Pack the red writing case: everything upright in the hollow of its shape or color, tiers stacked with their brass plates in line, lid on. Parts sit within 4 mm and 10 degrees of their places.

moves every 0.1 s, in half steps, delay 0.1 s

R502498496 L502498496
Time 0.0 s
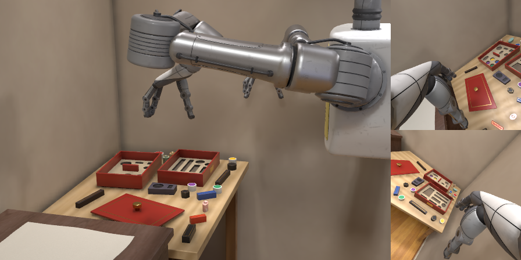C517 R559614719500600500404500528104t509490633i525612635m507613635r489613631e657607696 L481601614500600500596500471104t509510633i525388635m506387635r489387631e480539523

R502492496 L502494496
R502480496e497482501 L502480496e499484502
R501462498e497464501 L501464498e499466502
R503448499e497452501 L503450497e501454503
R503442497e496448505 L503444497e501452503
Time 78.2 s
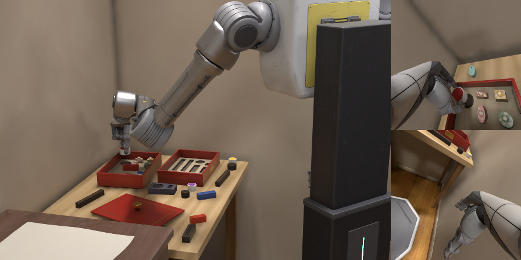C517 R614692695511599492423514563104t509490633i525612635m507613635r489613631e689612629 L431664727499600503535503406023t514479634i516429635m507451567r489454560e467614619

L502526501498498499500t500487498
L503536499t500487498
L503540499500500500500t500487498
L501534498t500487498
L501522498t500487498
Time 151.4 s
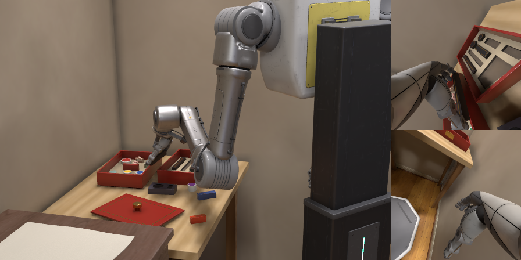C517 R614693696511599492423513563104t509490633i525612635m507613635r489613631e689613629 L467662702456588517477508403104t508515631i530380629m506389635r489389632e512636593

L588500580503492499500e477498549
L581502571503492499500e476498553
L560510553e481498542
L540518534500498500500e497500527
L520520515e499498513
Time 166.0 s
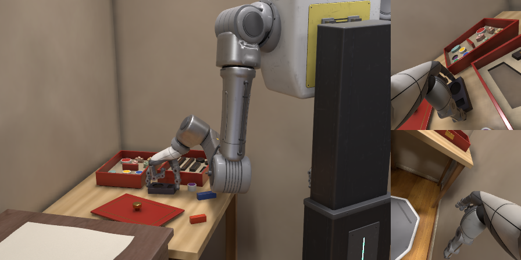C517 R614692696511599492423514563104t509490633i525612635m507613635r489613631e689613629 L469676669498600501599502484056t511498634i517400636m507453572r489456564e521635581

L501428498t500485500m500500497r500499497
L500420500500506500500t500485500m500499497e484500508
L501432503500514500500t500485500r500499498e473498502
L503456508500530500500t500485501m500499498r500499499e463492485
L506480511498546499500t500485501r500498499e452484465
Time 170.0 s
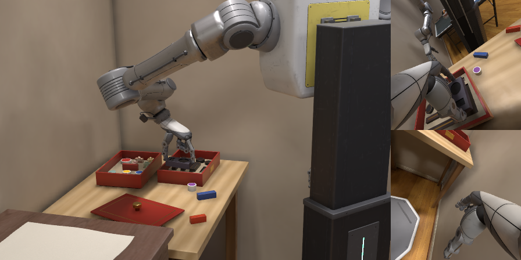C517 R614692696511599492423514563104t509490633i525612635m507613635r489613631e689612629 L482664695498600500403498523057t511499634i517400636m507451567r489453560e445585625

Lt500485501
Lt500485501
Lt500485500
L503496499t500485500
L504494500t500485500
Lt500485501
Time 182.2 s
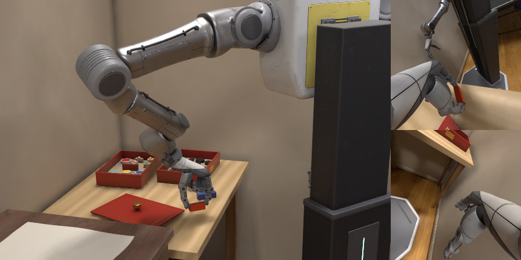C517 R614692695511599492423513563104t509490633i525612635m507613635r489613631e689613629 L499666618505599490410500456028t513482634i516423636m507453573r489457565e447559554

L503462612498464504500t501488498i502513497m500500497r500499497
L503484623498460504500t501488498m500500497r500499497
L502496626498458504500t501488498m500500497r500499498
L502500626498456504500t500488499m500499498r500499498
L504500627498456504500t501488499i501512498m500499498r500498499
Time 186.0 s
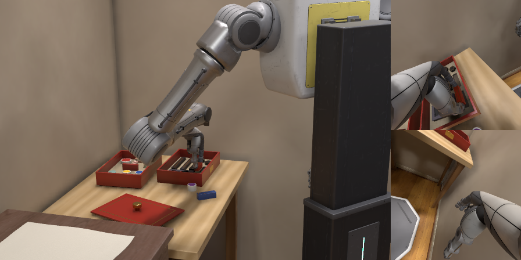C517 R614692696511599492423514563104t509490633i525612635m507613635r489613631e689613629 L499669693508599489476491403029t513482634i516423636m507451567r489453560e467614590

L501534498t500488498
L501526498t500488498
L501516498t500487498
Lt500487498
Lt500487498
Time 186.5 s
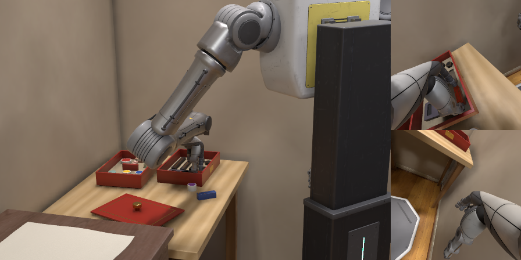C517 R614692696511599492423514563104t509490633i525612635m507613635r489613631e689613629 L499675692508599489476491403029t513482634i516423636m507451567r489453560e469616589

Lt500487498
Lt500488498
Lt500488498
Lt500487498
L501500498t500494500i501506499
Lt500500501i500500501
Lt500501500i500499500
hold
Lt500501499i500499499
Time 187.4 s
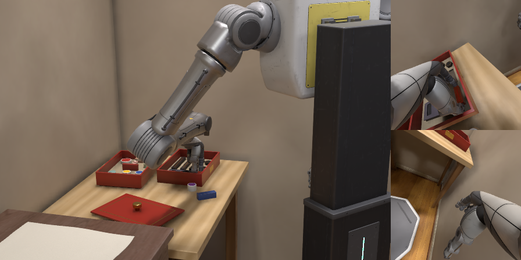C517 R614692696511599492423514563104t509490633i525612635m507613635r489613631e689613629 L499675692508599489476491403031t513484634i516421636m507451567r489453560e469616589

hold
Lt499505500i500495500m500500501
L501496498i500493500m500501506r500502505
L501490498t499505501i500495500m500502508r500503507
L501484498t499504500m500502508r500503507
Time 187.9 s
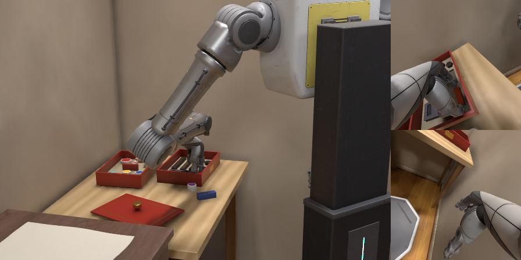C517 R614692696511599492423514563104t509490633i525612635m507613635r489613631e689613629 L499675693508599489476491403037t512487634i516415636m507453573r489455565e469616589

L501468498m500500506r500501506
L501448498m500499505
L500446494502494501500t500499500
L499460487502482501500t500497500r500500501
L496478474504466502500t501496500
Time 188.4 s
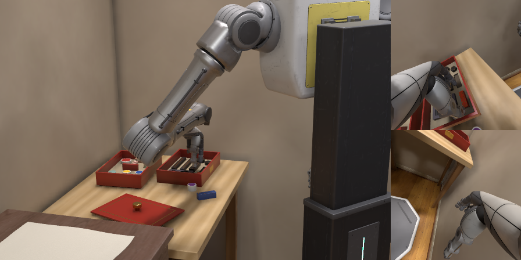C517 R614692696511599492423514563104t509490633i525612635m507613635r489613631e689613629 L499664692508599490482492402039t512488634i516415636m507453580r489456571e467614587

L494492463505450504500t501496500e575540438
L491498453506438507500t501497500e607550430
L491500449507430509500e625552433
L492500447506426511500e636546444
L492500447504424512500e641540459
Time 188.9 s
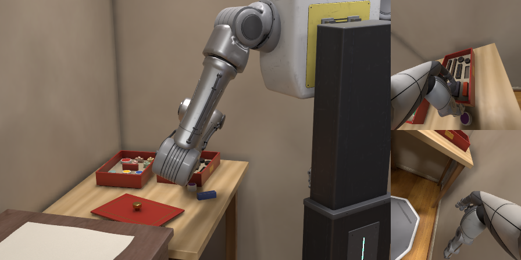C517 R614692695511599492423514563104t509490633i525612635m507613635r489613631e689613629 L496663681506600500536498407035t513484634i516415636m507453580r489457571e493625571

L492502451502430512500
L493508458501440509500
L495516470501456509500
L497528481500472506500
L499532491498486504500
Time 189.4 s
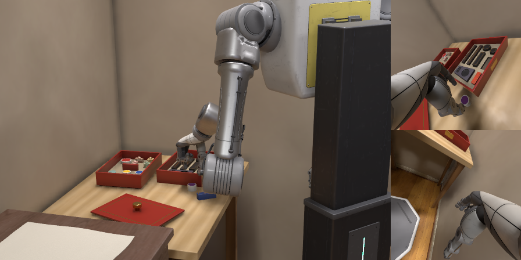C517 R614692695511599492423513563104t509490633i525612635m507613635r489613631e689613629 L494667671498600502575503434034t513484634i516415636m507453580r489457571e518630567

L500526496
L500514500
hold
L500500500
hold
hold
hold
L500500500
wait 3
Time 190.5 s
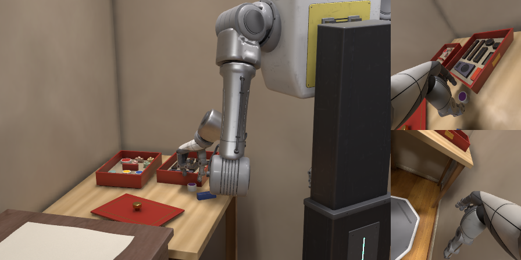C517 R614692695511599492423513563104t509490633i525612635m507613635r489613631e689613629 L494670671498600502575503434034t513484634i516415636m507453580r489457571e520630567

hold
L498500499
hold
hold
L500500500
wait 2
L500506500500498500500t500499500i500504500
L498514499t500497501i500505500
L498526499i500506500e497498497
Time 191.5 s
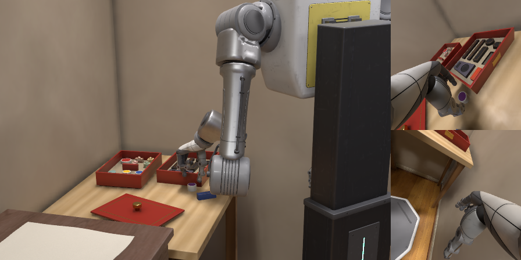C517 R614692695511599492423513563104t509490633i525612635m507613635r489613631e689613629 L494671671498600502576503435032t513483634i516418636m507453580r489457571e520630567

L498536499502500501500t501497500i500506500e496498494
L498532499t501496500i500506500
L500522500t501496500i500506500
Lt501496500i500506500
L501502498t501495500i500506500
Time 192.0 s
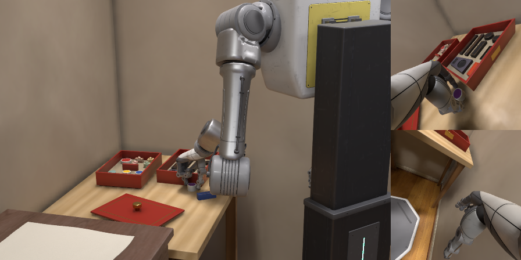C517 R614692695511599492423513563104t509490633i525612635m507613635r489613631e689613629 L494678672497600502576504435022t514478634i516426636m507453580r489457571e520630566

Lt501495500i500506500
Lt501495500i500506500
Lt501495500i501507500
Lt500496499i500505498
Lt500492498i501509497m500500497r500500498
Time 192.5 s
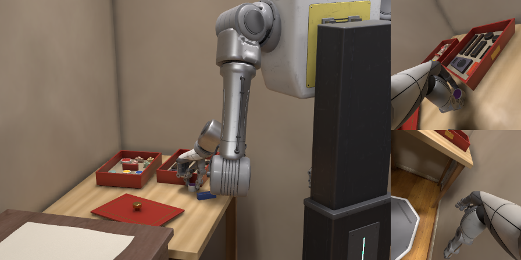C517 R614692695511599492423513563104t509490633i525612635m507613635r489613631e689613629 L494678671497600502576504435016t514474635i517432636m507453580r489457571e520630566

Lt501487497i502512496r500500497
L500498500t501487497m500500496r500500497
L500490500t501486497i502512497m500500497r500500497
L500478500t501487497m500500497r500500497
L500452500t501487497m500500497r500500497
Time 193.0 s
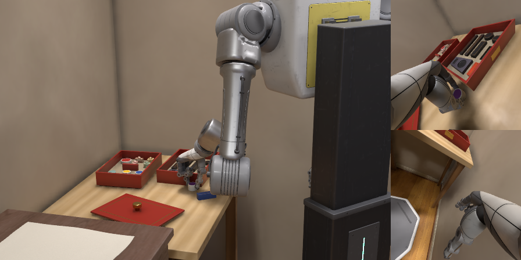C517 R614692695511599492423513563104t509490633i525612635m507613635r489613631e689613629 L494676671497600502576504435015t515473634i517432636m507452575r489456566e520630566

L500430500t501487497m500500497r500499497
L496426500t501487497m500500497r500499497e486502512
L488436504t501488497i502513496m500500497r500499497e478504517
L466460508t501488497m500500497r500499497
L443482513t501488498m500500497
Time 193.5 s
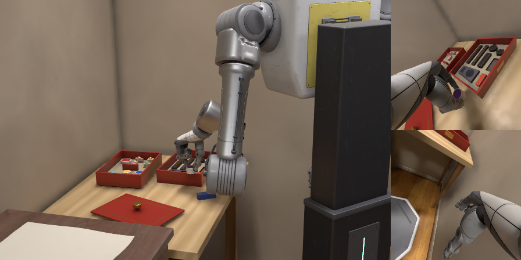C517 R614692695511599492423513563104t509490633i525612635m507613635r489613631e689613629 L491661672497600503576504435015t515473634i517432636m507452570r489455562e516631569

L412496520t501487497m500499497r500499499
L392500525t501487497r500499499
L378500527e415486527
L376498528500502500500
L376498528
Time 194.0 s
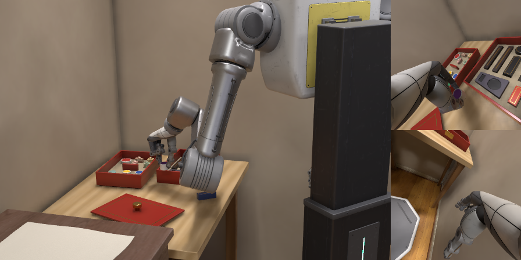C517 R614692695511599492423513563104t509490633i525612635m507613635r489613631e689613629 L463660679498600502575503434015t515473634i517433636m507451568r489454560e497628576

L378498527
L385496526
L398498522
L421502517
L450508510
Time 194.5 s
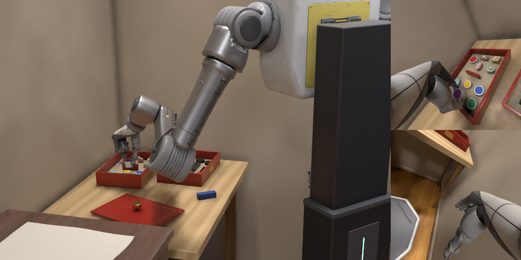C517 R614692696511599492423514563104t509490633i525612635m507613635r489613631e689613629 L436661686499600502575502434015t515473634i517433636m507451568r489454560e481623584

L477512503
L494512500
L501508498
hold
hold
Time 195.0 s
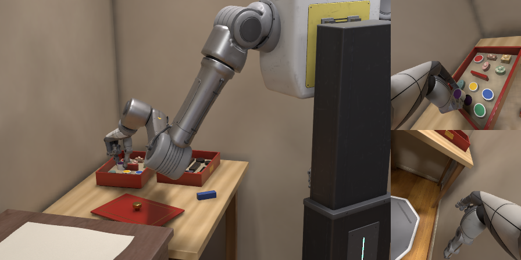C517 R614692695511599492423514563104t509490633i525612635m507613635r489613631e689613629 L432663686498600502575503434015t515473634i517433636m507451568r489454560e480623585

L503500499
hold
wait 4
L503496499
hold
hold
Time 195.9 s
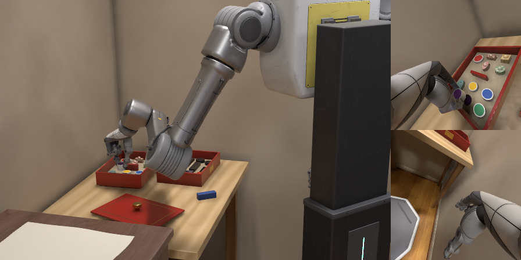C517 R614692696511599492423514563104t509490633i525612635m507613635r489613631e689613629 L432663686498600502575503434015t515473634i517433636m507451568r489454560e481623585

L503498499
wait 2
L503500499
L503506499
L501516498
L500528500500502500500
L500536500e504502500
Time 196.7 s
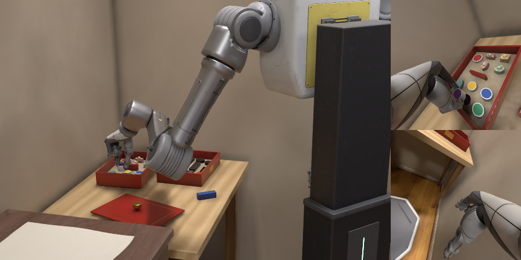C517 R614692696511599492423514563104t509490633i525612635m507613635r489613631e689613629 L433666686498600502575503434015t515473634i517433636m507451568r489454560e482624586

L501538498e506504500
L501530498e509504499
L503522499e508504501
L503512499
hold
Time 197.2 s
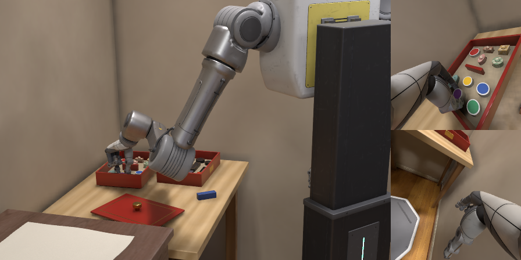C517 R614692695511599492423514563104t509490633i525612635m507613635r489613631e689613629 L433674686498600502575503434015t515473634i517433636m507451568r489454560e483624586

hold
L501500498t502491498i501509497
Lt500497499i500503499
Lt500501500i500499500
hold
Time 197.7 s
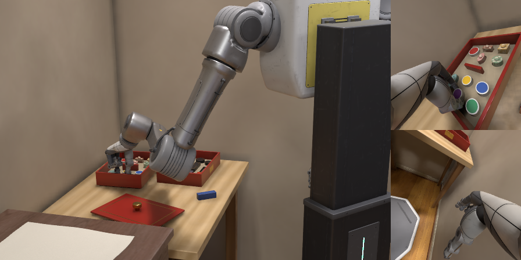C517 R614692696511599492423514563104t509490633i525612635m507613635r489613631e689613629 L433674686498600502575503434016t515473634i517431636m507451568r489454560e483624586

Lt500501500
L503494499t500502500i500500499
L503486499t499504500i500498500
L501476498t499507500i500491500m500501504r500501503
L501456498t499509500i500488500m500502507r500502506
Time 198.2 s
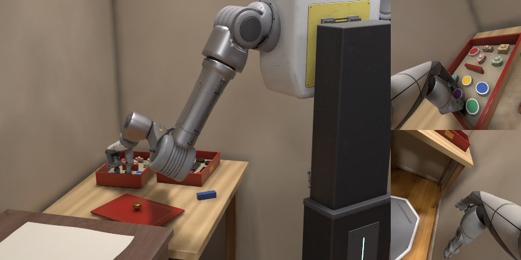C517 R614692696511599492423514563104t509490633i525612635m507613635r489613631e689613629 L433673686498600502575503434020t514476634i517429636m507451568r489454560e483624585

L503440499500502500500t498509500i499487500m500502508r500502508
L513446495500508500500t498510500i499489500m500501508r500502507
L526464489500518500500t498510500i499490500r500501505
L549484477500538500500t498511500i500490500
L568492467500554500500t498511500i500489500m499499502r500500502
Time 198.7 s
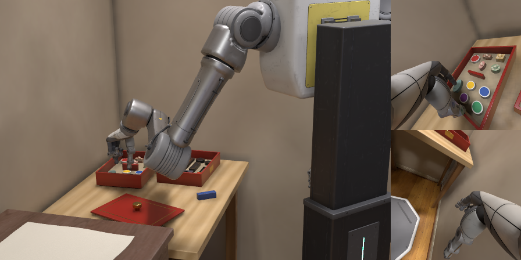C517 R614692696511599492423514563104t509490633i525612635m507613635r489613631e689613629 L436662685498600502568503427043t512491634i516410636m507453579r489457570e479620579

L584498459500568500500t498509500i500490500
L596498457501576498500t499505500
L601500455499578497500t500501500
L601500455499578497500t500498500
L599500455499580497500
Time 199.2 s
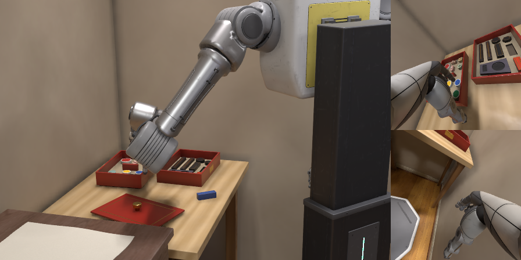C517 R614692695511599492423514563104t509490633i525612635m507613635r489613631e689613629 L461662674498600502505502400059t510501634i516399636m506453580r489457571e468603561

L599498455500580496500t500498500
L601498455500580496500
L600498457499578497500
L598498456499578497500
L598500456499578497500
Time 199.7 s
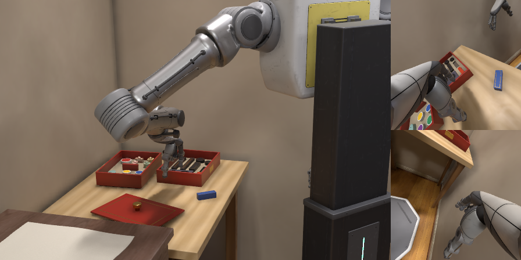C517 R614692695511599492423514563104t509490633i525612635m507613635r489613631e689613629 L487662662500600502440502420057t510499634i516399636m506453580r489457571e451583563

L593506459499574497500
L584514464498568499500
L564526472498552499500
L542534483499534497500
L524530490499516497500
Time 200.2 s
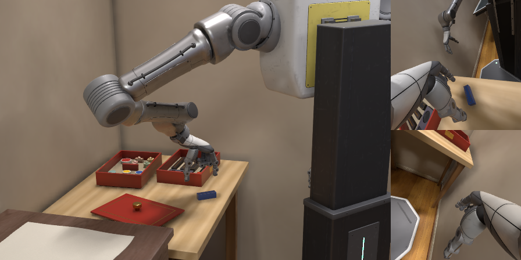C517 R614692695511599492423514563104t509490633i525612635m507613635r489613631e689613629 L504666654501600501409501458057t510499634i516399636m506453580r489457571e446583573

L510520496498506499500
hold
L500502500
hold
hold
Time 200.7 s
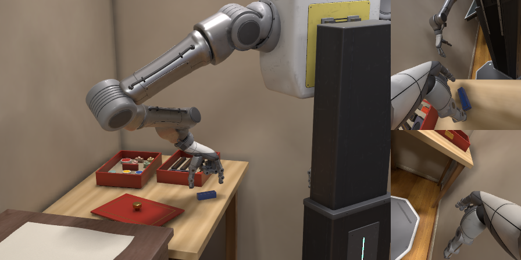C517 R614692695511599492423514563104t509490633i525612635m507613635r489613631e689613629 L506670653502600501407502463057t510499634i516399636m506453580r489457571e447585575

hold
L503500499
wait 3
L502504501t500498500i500501500
L502512501t500497500i500503500
L502526501
L503538499t500497500i500503500
L503532499t500497500i500503500
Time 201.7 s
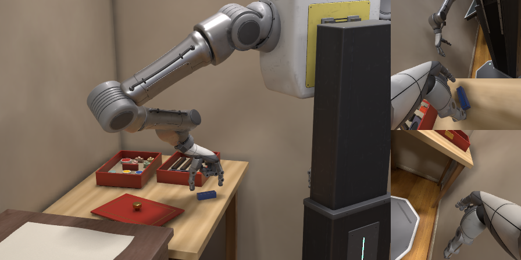C517 R614692695511599492423514563104t509490633i525612635m507613635r489613631e689613629 L506674653502600500407502463053t511496634i516402636m506453580r489457571e448588575

L500520500
Lt500497500i500503500
Lt500497500i500503500
hold
Lt500497500i500503500
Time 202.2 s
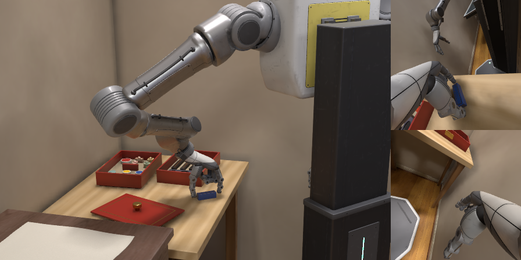C517 R614692695511599492423514563104t509490633i525612635m507613635r489613631e689613629 L506678654502600501407502463045t512491634i516408636m506453580r489457571e449589576

Li500503500
Lt500497500
Li500503500
L503500499t500498500i500503500
Lt500498500i500504500
Li500504500
Li500504500
Lt499500500i500502500
Lt500495499i501506499m500500498r500499498
Lt500490499i501510499m501500496r500500497
L500496500t500489499r500500497
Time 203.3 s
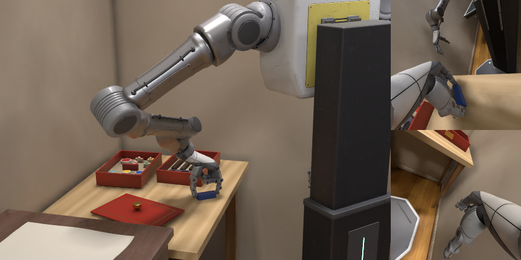C517 R614692695511599492423514563104t509490633i525612635m507613635r489613631e689613629 L506678654502600501407502463039t512489634i516414636m506452579r489456570e449589576

L500488500t501487499i501511499m500500497r500500497
L501472503500498500500t501487499m500500497r500500497
L502446512500494500500t501488499m500500497r500500497
L501426529501486498500t500488499i500512498m500500497r500499497
L500428558501472498500t500488499m500500497r500499497
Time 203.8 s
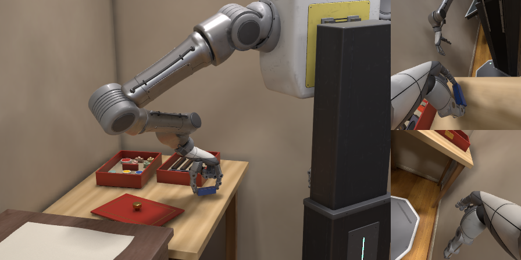C517 R614692695511599492423514563104t509490633i525612635m507613635r489613631e689613629 L506670655502600501408502460038t512487634i517414636m507452574r489456566e447586575

L499446586502458496500t501488499m500500497r500499497
L498472610502448496500t500488499m500500497r500499497
L497490622503440497500t501488499m500500497e559598531
L496498628505436498500t501488499m500499497r500499498e577614539
L497500627505436498500t500488499r500499499e588612549
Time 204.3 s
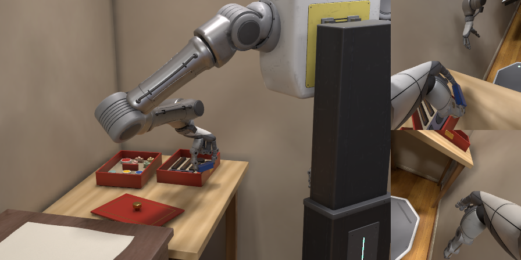C517 R614692696511599492423514563104t509490633i525612635m507613635r489613631e689613629 L505661681504600503433505426038t512488634i516415635m507452569r489455561e457603583

L498500618504442500500t500488499r500499499e590602559
L500500604506448502500t500488499e588584558
L501506576506462502500t500488499e572562545
L502510548504476502500t500488499e553540529
L500516520502488501500t500488499e532522511
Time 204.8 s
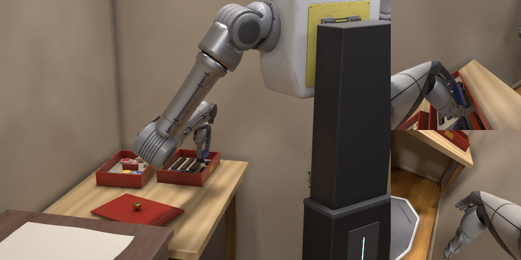C517 R614693696511599492423514563104t509490633i525612635m507613635r489613631e689613629 L505662707504600507471508405039t512488634i516415635m507451568r489454560e475621596

L500514504t500488499e517510501
L501510498t500488499e505504498
Lt500488499e503502499
Lt500488499
Lt500488499
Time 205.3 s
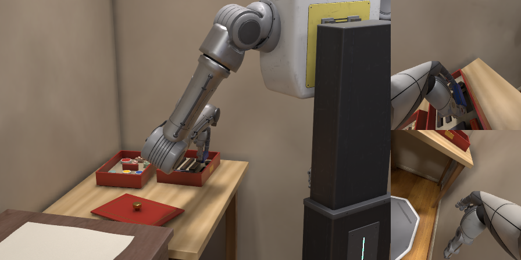C517 R614692696511599492423514563104t509490633i525612635m507613635r489613631e689613629 L504664709503600508474508404039t512488634i516415635m507451568r489454560e477623596

Lt500488499
Lt500488499
Lt500488499
Lt500488499
Lt500488499
Lt500488499i502512499
L501500498t500488499
L501502498502498501500t499488499
L501508498t500488499
L503518499t500488499
